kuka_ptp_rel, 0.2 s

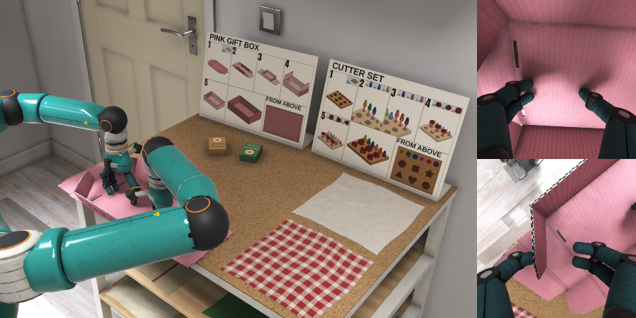R joints 117 73 -79 115 97 -77 12, 492 -151 45, 8 12 -99, 55 82 15, 44, tips 0 -31 129, 12 30 130, -12 29 130. L joints 113 47 -73 92 -89 91 -19, 533 61 18, 0 1 -100, 1 -100 -1, 69, tips 0 44 144, 12 -43 145, -12 -43 145. Torso joints 343. Base. Camera -197 -973 897, 65 55 -53, 64 -76 0

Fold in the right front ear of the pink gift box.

R: PTP_REL {A1 1.49, A2 -2.67, A3 -0.99, A4 -2.40, A5 1.32, A6 0.14, A7 -6.54}
L: PTP_REL {A1 -0.07, A2 -0.01, A3 -0.03, A4 0.03, A5 -0.03, A6 -0.05, A7 0.02}
L: GRIP(74.3)
